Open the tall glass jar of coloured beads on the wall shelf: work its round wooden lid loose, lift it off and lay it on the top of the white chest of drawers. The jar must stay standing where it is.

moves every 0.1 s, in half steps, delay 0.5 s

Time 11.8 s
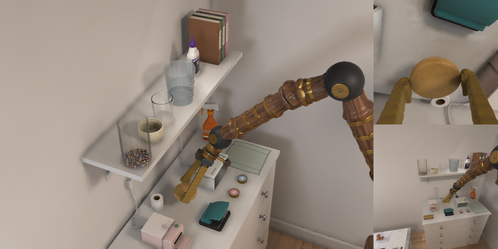C538 R485883621453588501498500400097

hold
hold
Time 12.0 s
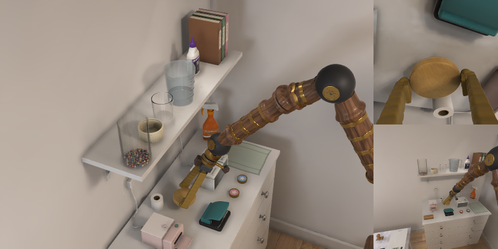C538 R484892622453588501498500400097

hold
R500502500
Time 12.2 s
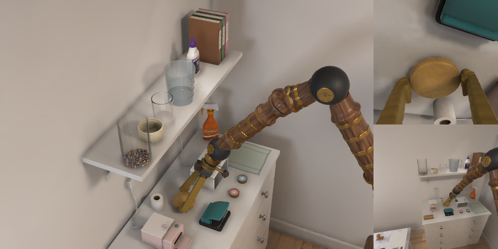C538 R484897622453588501498500400097

R500506500
R500500500
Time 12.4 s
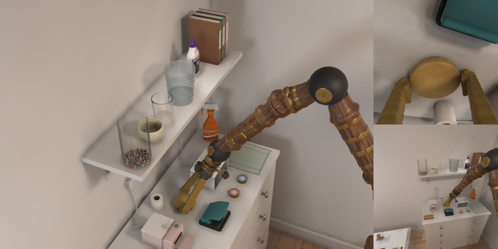C538 R484898622453588501498500400097

hold
hold
hold
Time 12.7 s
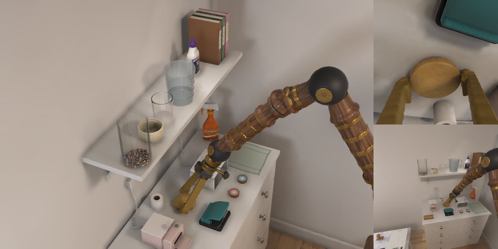C538 R484898622453588501498500400097

hold
hold
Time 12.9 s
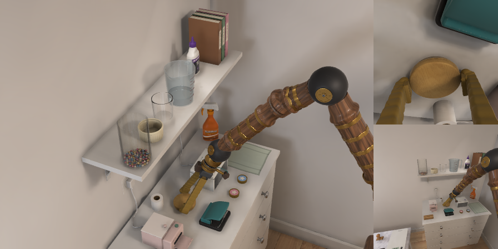C538 R484898622453588500498499400097

R500500500500500500527
hold
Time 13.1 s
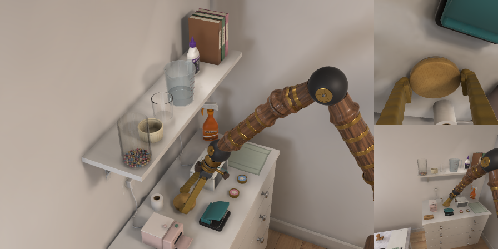C538 R484898622453588501498500400097

hold
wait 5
R500498500
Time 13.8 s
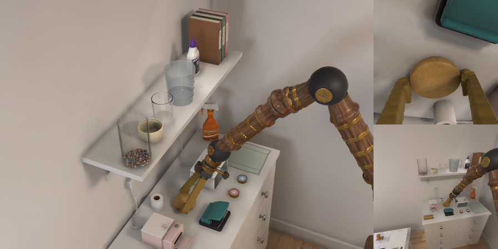C538 R484898622453588501498500400097

R500492500
R500484500
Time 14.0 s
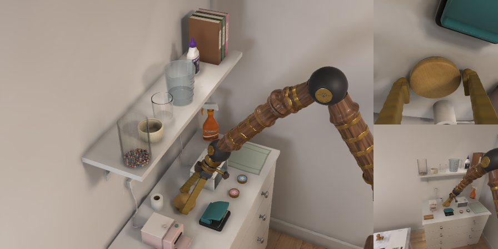C538 R484898622453588501498500400108

R500468500
R502450501
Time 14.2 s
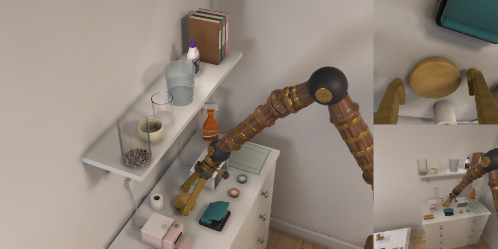C538 R484899622453588501498500400124

R513430499
R527416498
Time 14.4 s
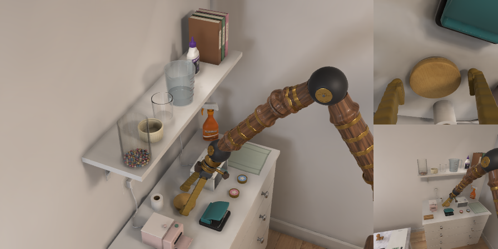C538 R484898622453588501498500400124

R541416500
R556422499
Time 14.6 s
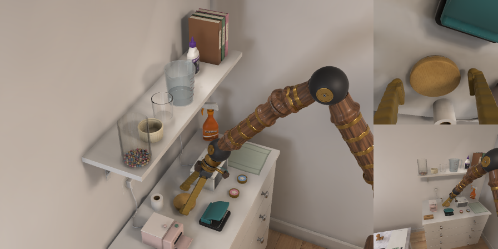C538 R484897622453588501498500400124

R559436498
R550448499
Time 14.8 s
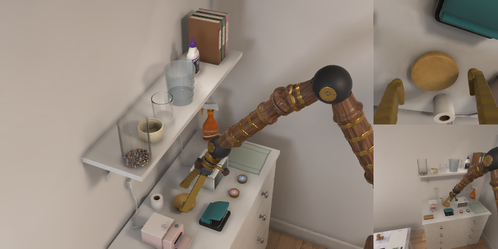C538 R484892622453588501498500400124

R535464499
R524478499
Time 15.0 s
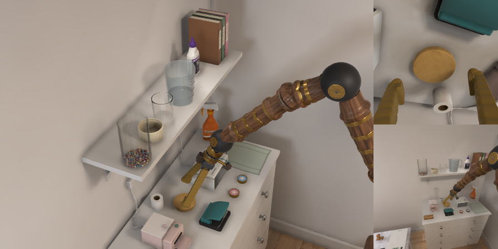C538 R487883622453588501498500400124

R513488501
hold
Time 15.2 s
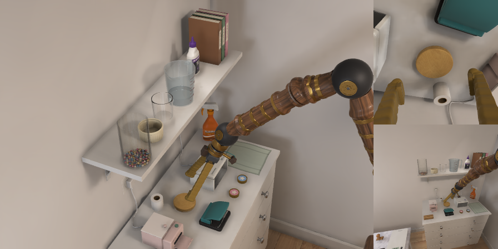C538 R493875622452588501498500400124

R500500500
hold
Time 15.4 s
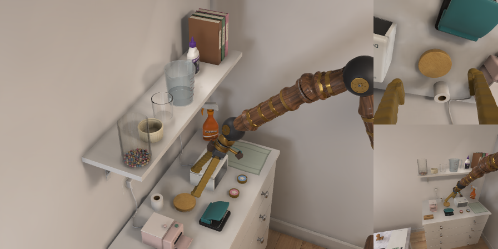C538 R498869622452588501498500400124

hold
hold
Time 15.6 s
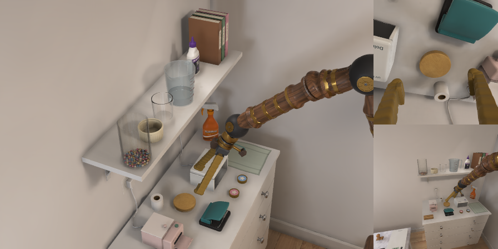C538 R501866622452588501498500400124

hold
hold
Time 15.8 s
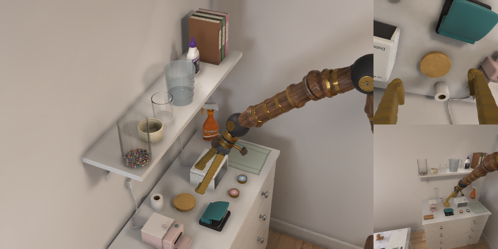C538 R502866622453588501498500400124

hold
hold
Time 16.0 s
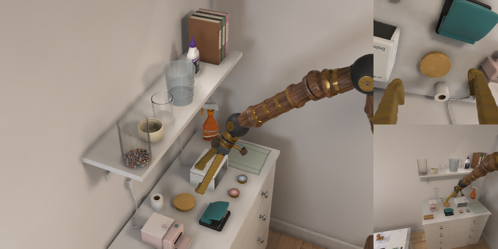C538 R501866622453588501498500400124

hold
hold
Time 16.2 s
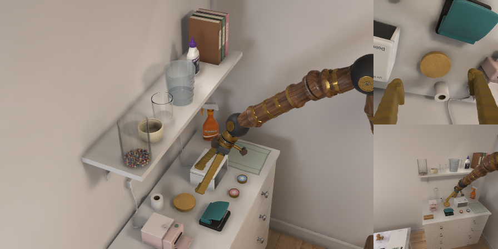C538 R501866622453588501498500400124

hold
hold
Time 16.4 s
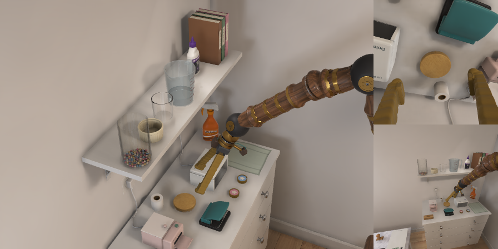C538 R501866622453588501498500400124

hold
hold
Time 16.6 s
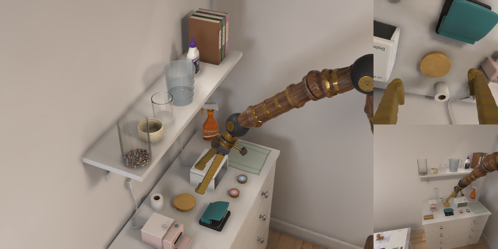C538 R501866622453588501498500400124

done
